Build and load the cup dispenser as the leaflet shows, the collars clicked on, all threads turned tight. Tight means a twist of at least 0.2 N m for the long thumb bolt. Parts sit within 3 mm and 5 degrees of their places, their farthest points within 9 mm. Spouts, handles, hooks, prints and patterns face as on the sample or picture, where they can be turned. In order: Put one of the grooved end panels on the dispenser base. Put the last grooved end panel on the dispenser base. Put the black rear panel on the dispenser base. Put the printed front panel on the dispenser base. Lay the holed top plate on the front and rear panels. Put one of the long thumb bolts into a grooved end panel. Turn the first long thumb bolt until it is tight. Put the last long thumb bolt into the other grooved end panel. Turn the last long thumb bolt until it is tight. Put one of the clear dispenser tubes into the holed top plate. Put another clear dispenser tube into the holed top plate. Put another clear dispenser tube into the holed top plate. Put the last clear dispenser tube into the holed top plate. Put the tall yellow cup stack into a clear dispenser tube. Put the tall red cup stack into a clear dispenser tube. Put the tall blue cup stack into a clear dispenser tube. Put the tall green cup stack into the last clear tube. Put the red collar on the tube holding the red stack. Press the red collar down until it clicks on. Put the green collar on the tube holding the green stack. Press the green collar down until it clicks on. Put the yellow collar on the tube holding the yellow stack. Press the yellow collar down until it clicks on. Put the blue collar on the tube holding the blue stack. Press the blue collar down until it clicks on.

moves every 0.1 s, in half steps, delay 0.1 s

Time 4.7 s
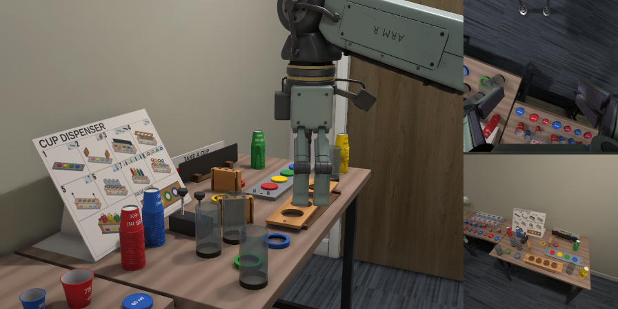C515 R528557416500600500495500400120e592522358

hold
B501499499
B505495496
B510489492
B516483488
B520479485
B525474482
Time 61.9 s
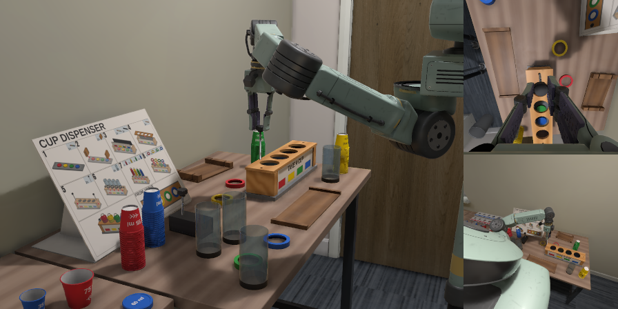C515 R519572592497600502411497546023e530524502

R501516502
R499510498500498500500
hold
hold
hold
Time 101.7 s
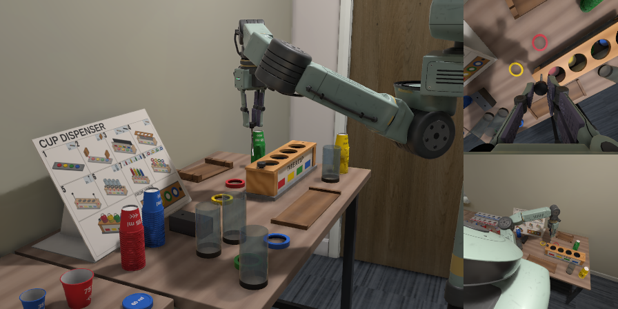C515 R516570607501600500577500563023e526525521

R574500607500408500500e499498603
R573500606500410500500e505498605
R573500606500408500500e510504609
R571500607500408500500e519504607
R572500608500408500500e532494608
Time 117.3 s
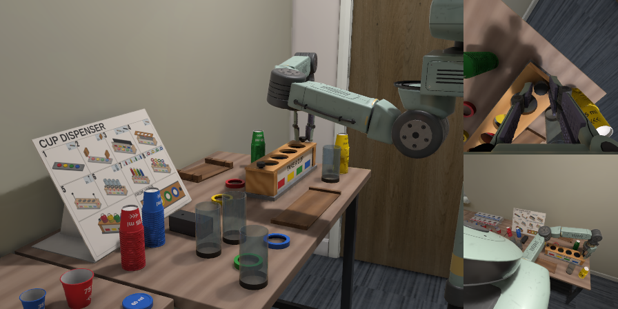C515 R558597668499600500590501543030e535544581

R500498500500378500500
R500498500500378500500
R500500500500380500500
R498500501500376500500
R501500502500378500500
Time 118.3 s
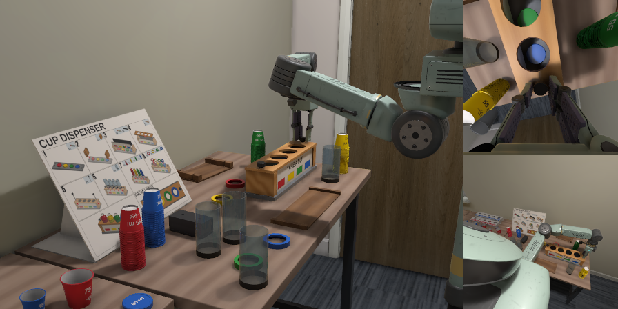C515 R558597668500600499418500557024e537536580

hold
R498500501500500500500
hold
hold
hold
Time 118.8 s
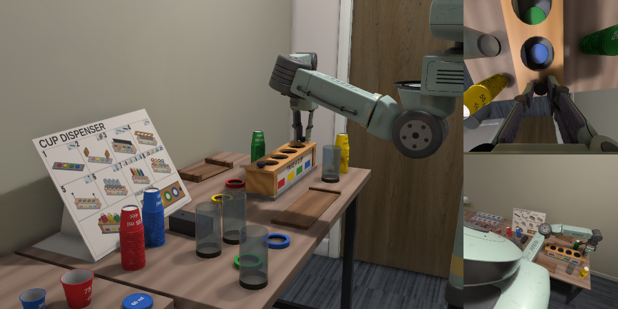C515 R558597668500600500416500555023e537536580

R500500500500508500500
R500500500500550500500
R500500500500596500500
R500500500500618500500
R500500500500620500500
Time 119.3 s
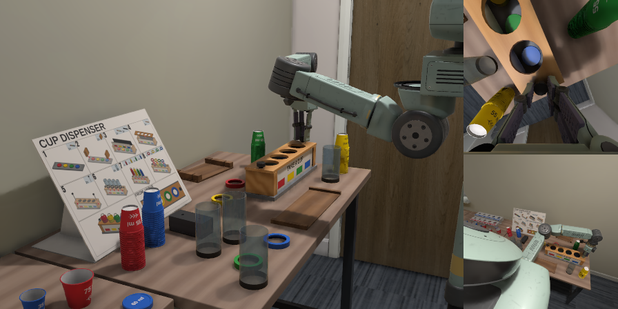C515 R558597668500600500460500591023e536538580

R500500500500624500500
R500500500500624500500
R500500500500620500500
R499500498500620500500
R499500498500624500500
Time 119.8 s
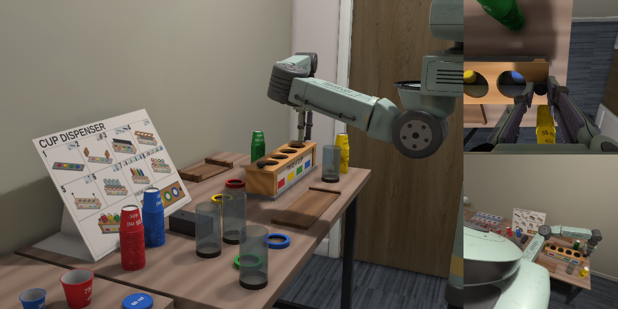C515 R558597668500600500565500576023e535542581

R499500498500622500500
R499500498498620501500
R499500498498622501500
R499500498498624501500
R499500498498624501500
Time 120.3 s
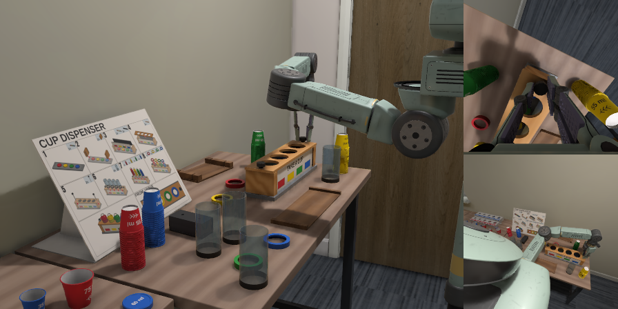C515 R558597668500600500596500474023e535546581

R497500500498622501500e500518507
R497500500498620501500
R497500500500622500500
R497500500500620500500
R497500500500622500500
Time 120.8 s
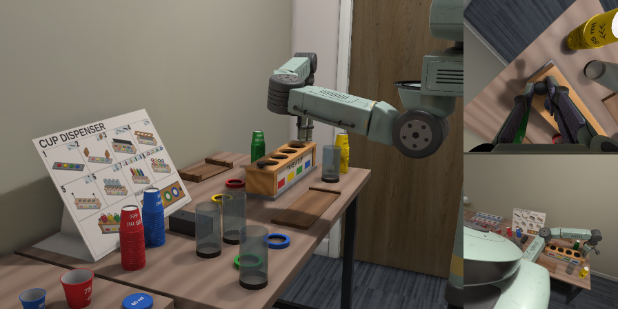C515 R558597668500600500518500402023e534549582

R498500501500620500500
R498500501500624500500
R498500501500622500500
R498500501501624502500
R498500501501624502500
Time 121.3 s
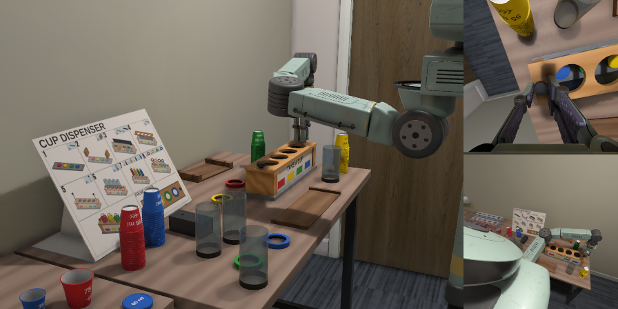C515 R558597668500600500419500441023e535551582

R498500501500622500500
R498500501500614500500
R498500501500572500500
hold
R498500501500504500500
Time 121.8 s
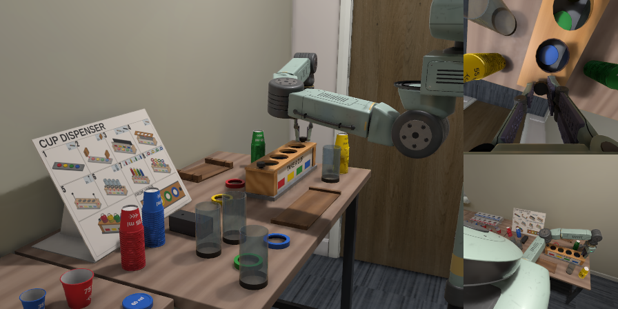C515 R558597668500600500401500514023e535551582

hold
hold
R498500501500498500510
R498500501500498500507
hold
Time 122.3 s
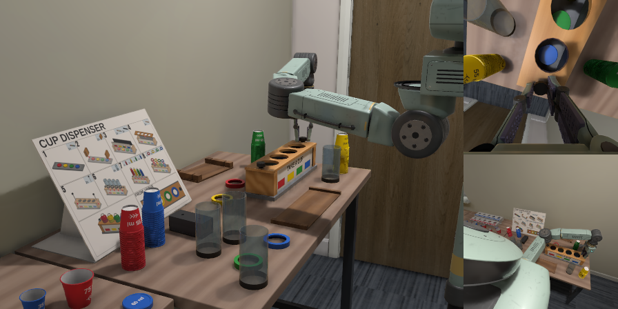C515 R558597668500600500401500514030e535551582

hold
R502500499500492500500
R500500500500450500500
R500500500501406502500e499502498
R500500500501384502500
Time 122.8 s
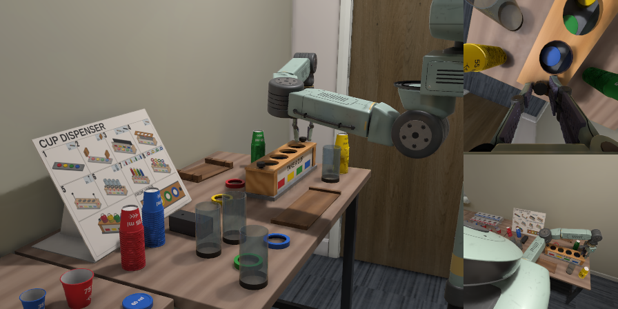C515 R558597668500600500402500480030e535551582

R500500500500376500500
R500500500500378500500
R500500500500376500500
R499500498500380500500
R499500498500376500500
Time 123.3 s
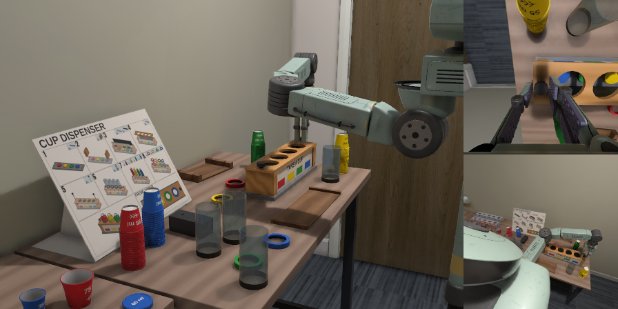C515 R558597668500600500476500403030e535549582

R500500500500376500500
R500500500500380500500
R500500500501378502500
R500500500501378502500
R502500499502378499500e499498498
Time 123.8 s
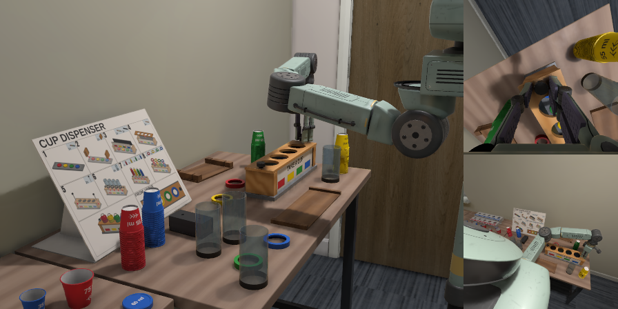C515 R558597668499600500578500438030e535546582

R500500500502380499500
R500500500500378500500
R500498500500380500500
R500498500500378500500
R500500500500378500500
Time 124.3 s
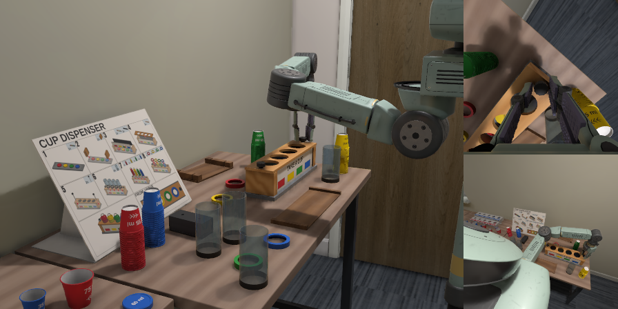C515 R558597668500600500591500542030e535544581

R500500500500378500500
R503500500500376500500
R500500500500376500500
R500500500500376500500e502490499
R500500500500378500500
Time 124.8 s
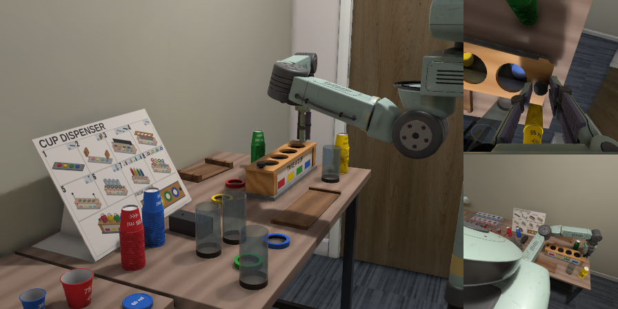C515 R558597668500600500500500600030e536540580

R500502500500380500500
R500500500500378500500
R500500500500384500483
R500500500500428500500
R501500502500472500500
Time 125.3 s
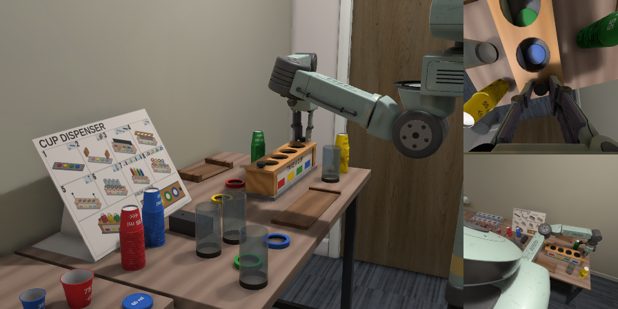C515 R558597668500600500418500557027e537536580

hold
hold
hold
hold
hold
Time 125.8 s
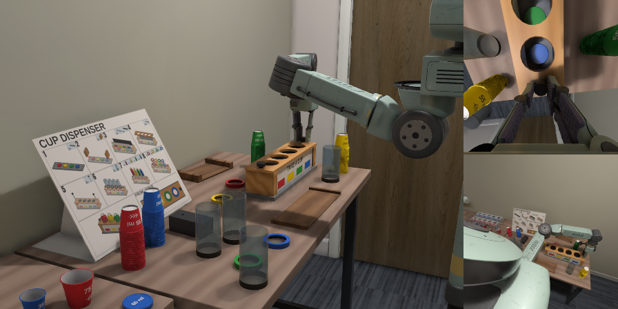C515 R558597668500600500416500555023e537536580

R498498501500508500500
R498498501500550500500
R500498500500596500500
R500498500500620500500
R500498500500622500500
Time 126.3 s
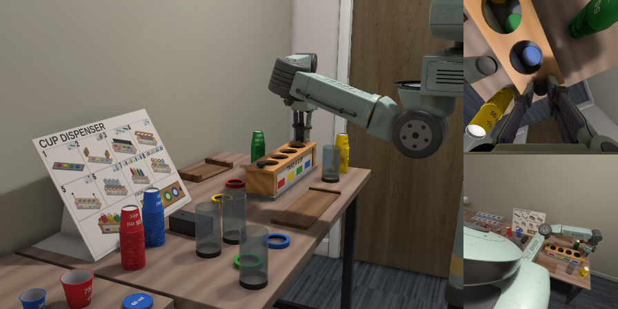C515 R558597668500600500460500592023e536539580

R500498500500620500500
R500498500500622500500
R500500500500624500500
R500500500499624498500
R500500500499622498500e497522502
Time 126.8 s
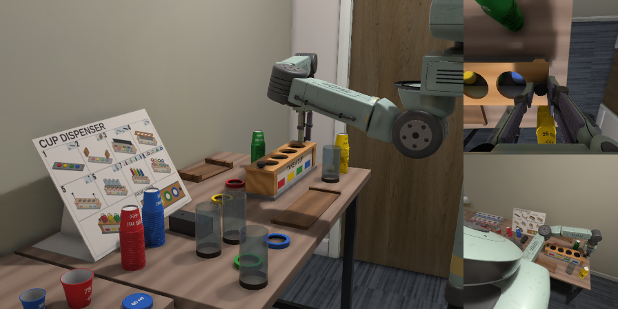C515 R558597668500600500565500576023e535543581

R500500500500624500500
R499500498500624500500
R499500498500620500500
R499500498500622500500
R499500498500622500500
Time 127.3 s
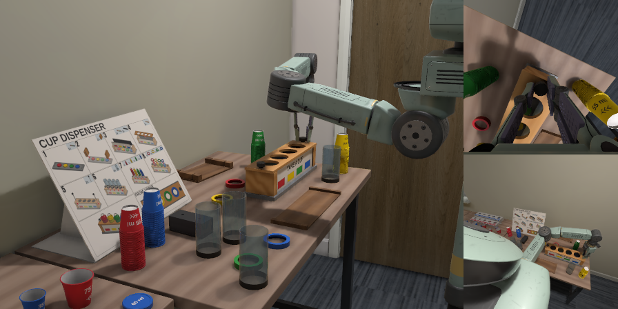C515 R558597668500600500597500474023e535547581

R499500498500622500500
R499500498498620501500
R499500498498624501500
R497500500500624500500
R497500500500622500500
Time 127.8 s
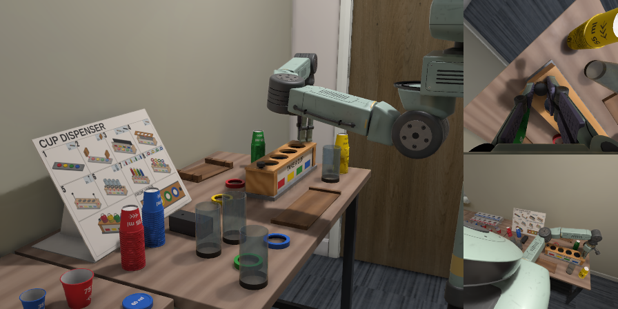C515 R558598668500600500518500402023e534549582

R497500500498622501500
R497500500498622501500
R497500500500624500500
R497500500500624500500
R498500501500622500500
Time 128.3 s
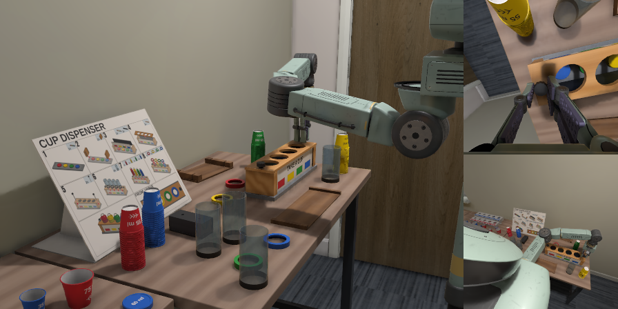C515 R558598668500600500419500441023e534550582

R498500501500620500500
R498500501501614502500
R498500501501572502500
R498500501500528500500
hold
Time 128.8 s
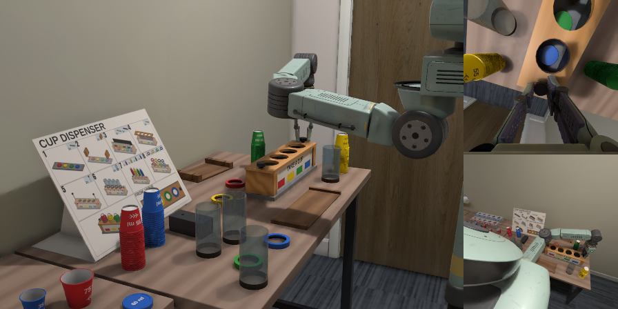C515 R558598668500600500401500514023e535551582

hold
R498500501500500500510
R498500501500500500508
hold
hold
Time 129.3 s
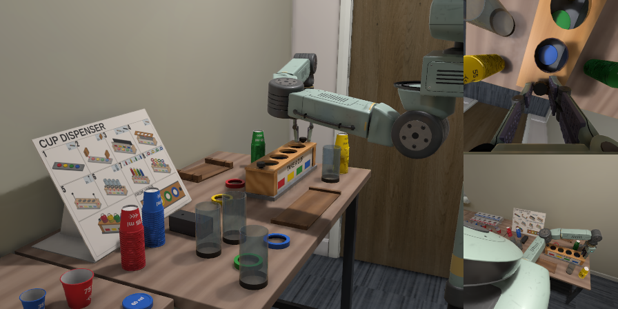C515 R558598668500600500401500514031e535551582

R500500500500490500500e499506498
R500500500501450502500e499502498
R500500500500406500500
R500500500500382500500
R500500500500376500500
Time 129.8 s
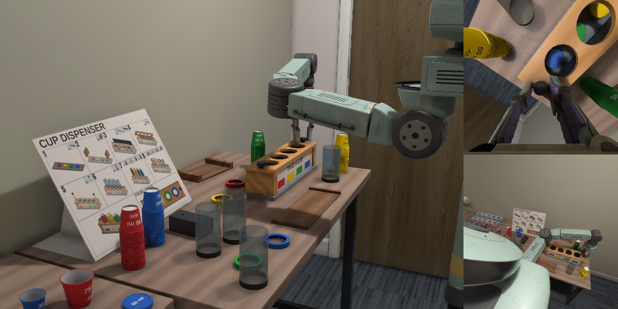C515 R558598668500600500409500459031e535551582

R500500500500376500500
R500500500500376500500e500498500
R500500500500378500500
R500500500500376500500
R499500498500378500500
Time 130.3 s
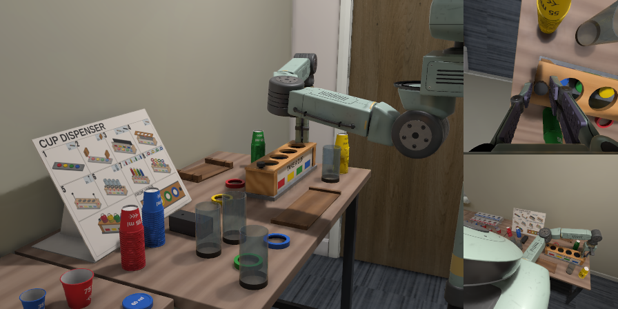C515 R558598668500600500499500400031e535549582

R499500498500378500500
R500500500501378502500
R500498500501378502500
R502500499500376500500e501496502
R500500500500376500500
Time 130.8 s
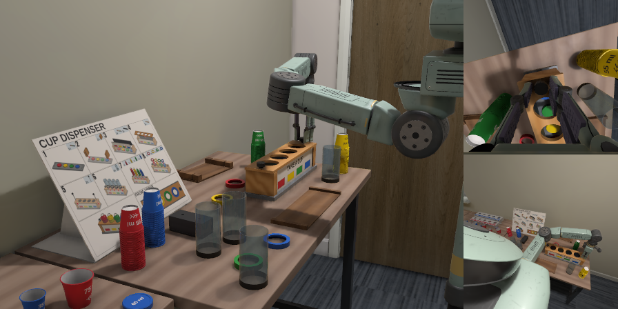C515 R558597668500600500589500455031e535547581

R500500500500376500500
R500500500500378500500
R500500500500378500500
R500500500500378500500
R501500502501378502500
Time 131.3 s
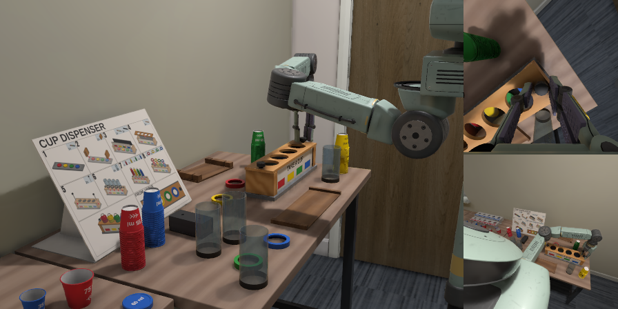C515 R558598668500600499579500561031e535544581

R501498502501376502500
R502500499500376500500e500492497
R500500500502376499500
R500500500500378500500
R500500500500378500500
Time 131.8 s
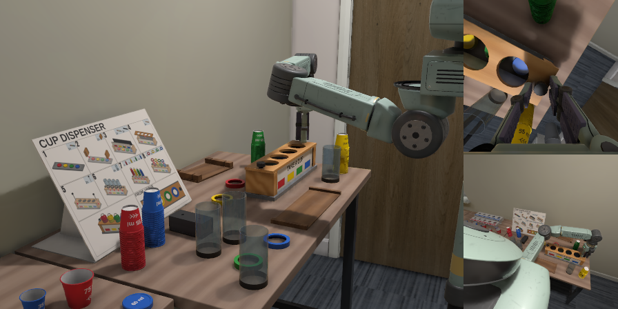C515 R558598668500600500479500598031e536541581

R500500500500378500500
R500500500500386500482
R500500500500428500500
R500500500500472500500
hold
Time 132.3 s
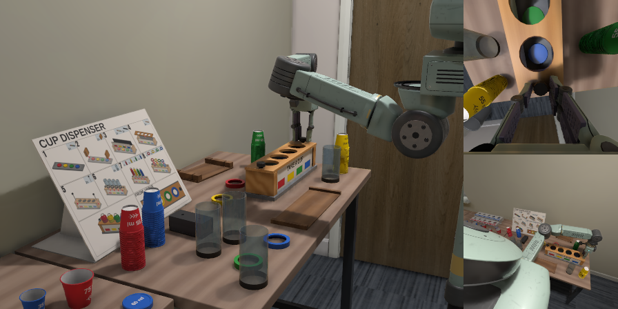C515 R558598668500600500417500555031e537537580

hold
R500500500500500500500
hold
hold
hold
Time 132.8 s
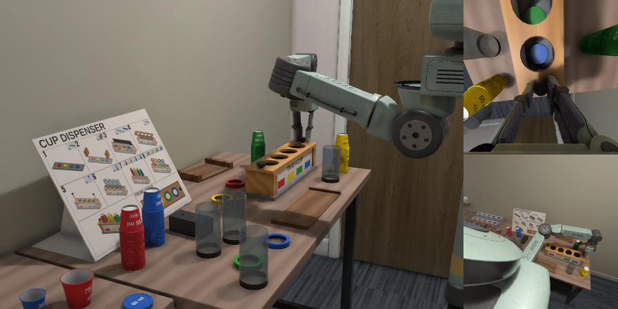C515 R558598668500600500416500555023e537537580

hold
R498500501500508500500
R498500501500548500500
R498500501500590500500
R498500501500612500500
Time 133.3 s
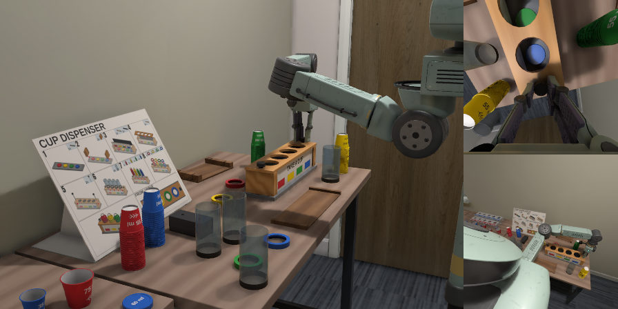C515 R558598668500600500439500579023e536538580

R500500500500618500500
R500498500500618500500
R500498500500618500500
R500498500500620500500
R500498500500618500500
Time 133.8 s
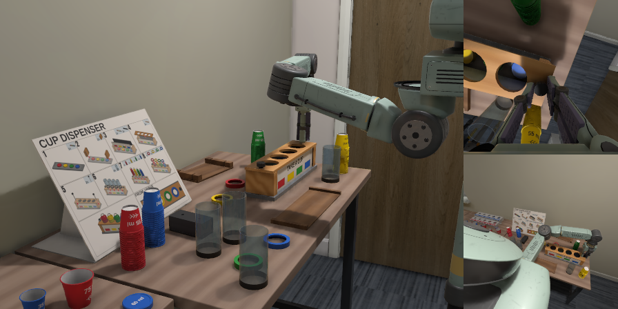C515 R558598668500600500540500592023e535542581

R500498500500618500500
R500498500500616500500e497520502
R500498500500618500500
R500498500500616500500
R500498500500616500500
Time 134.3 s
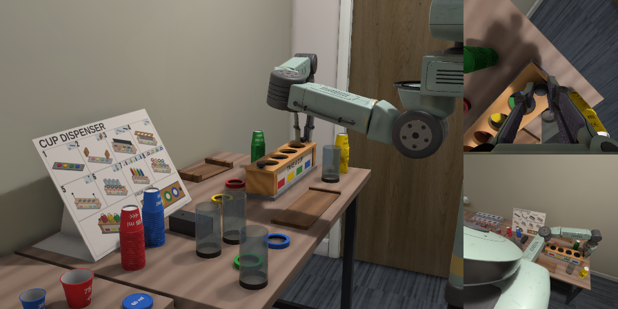C515 R558598668500600500600500509023e535546581

R500498500498620501500
R499498498498618501500
R500498500500618500500
R497498500500618500500
R497500500500622500500
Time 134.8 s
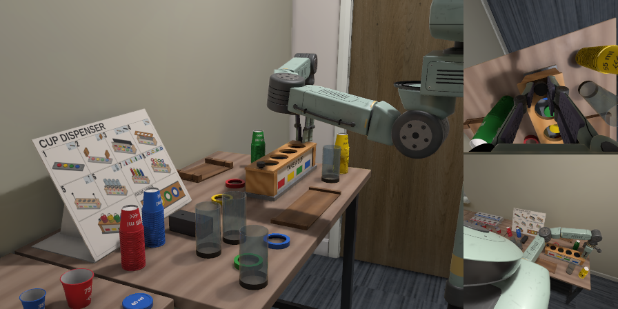C515 R558598668500600500555500417024e535548581

R500500500500618500500
R498500501500620500500
R500500500498620501500
R500500500500618500500
R498500501500618500500
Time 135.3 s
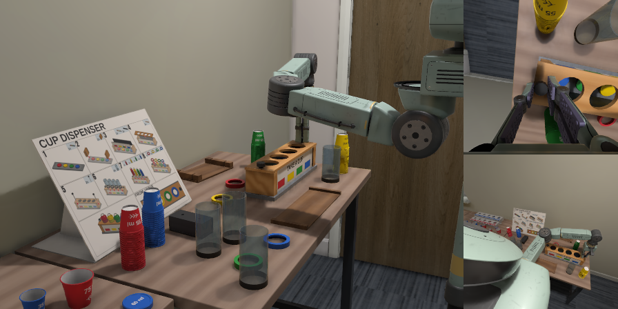C515 R558598668500600500454500411024e535550582

R500500500500620500500
R500500500500620500500
R500500500500614500500
R500500500500572500500
R498500501
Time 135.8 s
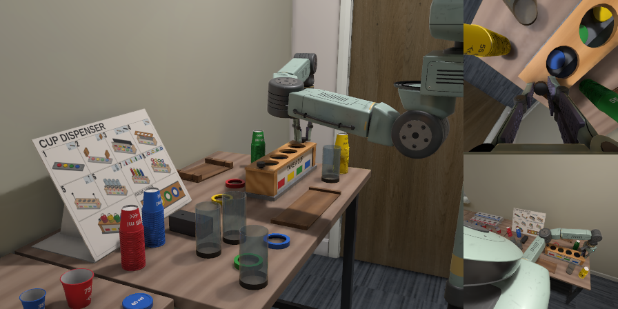C515 R558598668500600500401500485023e534551582

hold
hold
R498500501501530502500
R500500500500554500500e499508498
R500500500500544500500
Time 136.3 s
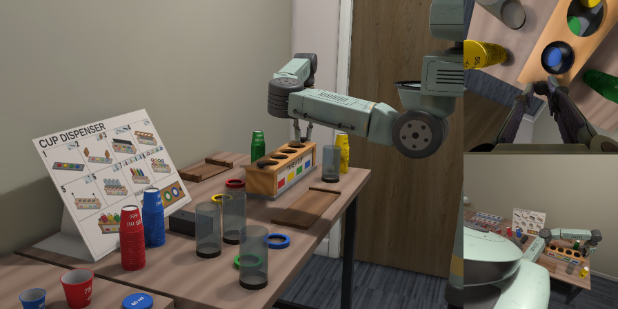C515 R558598668500600500400500506023e534552582

hold
R498500501
hold
R498500501500502500510
R498500501500500500509
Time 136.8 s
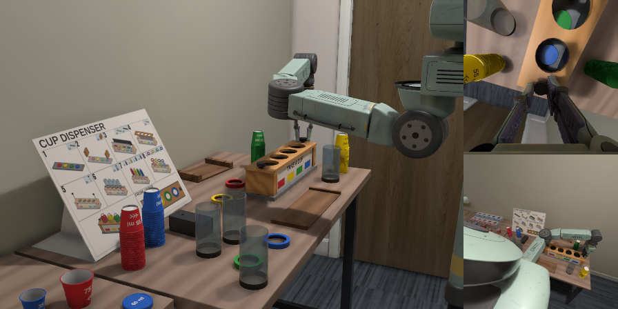C515 R558598668500600500401500514024e535552582

hold
hold
hold
hold
R502484499
R502462499500500500540
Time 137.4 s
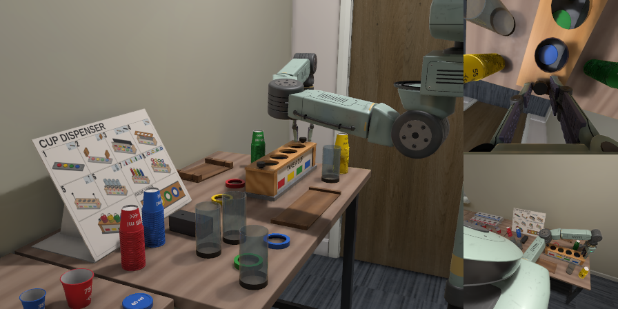C515 R558597668500600500401500513032e535551582

R504430495500496500500
R508414487500486500500e508442494
R519440461500456500500e493442470
R531480438500426500500e477464452
R539508424500410500500e470480442
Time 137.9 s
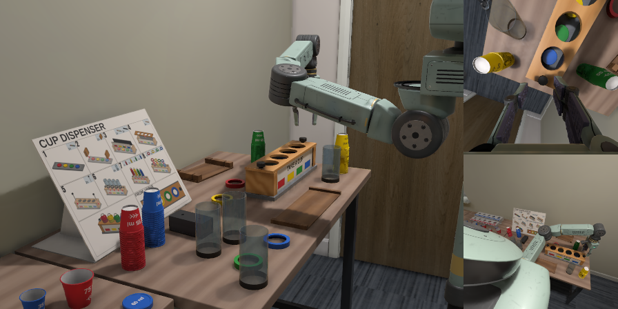C515 R561582663500600500400500492055e534540577

R541516420500406500500
R542518419499406498500
R542518422499406498500
R538516427499414498500
R534514435499424498500e486498463
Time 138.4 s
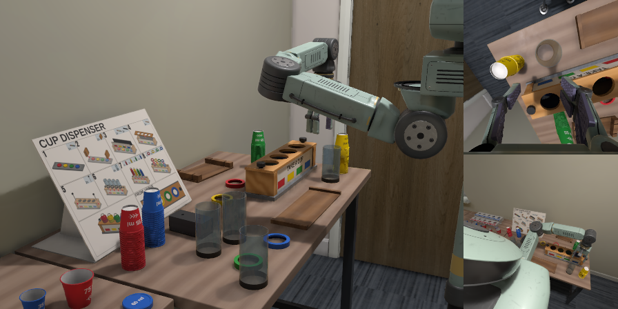C515 R572585642499600501440500420072e528535562

R524510455499450498500
R518510470499472498500
R508506484499488498500
hold
R500500500
